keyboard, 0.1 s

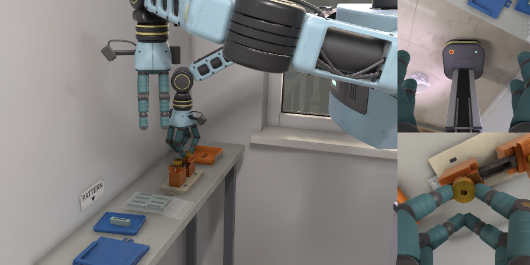R -46 534 1498, 0 100 0, -67 0 -74, 17, tips 18 -17 129, 19 17 130, -19 5 126, -19 -4 126. L -81 258 934, 0 100 0, -8 0 100, 112, tips 19 66 131, 19 -66 131, -19 -66 131, -19 66 131. Base. Camera 618, 0 30 95, 100 -1 0

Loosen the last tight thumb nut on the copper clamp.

R> a1 s4 q13 x15
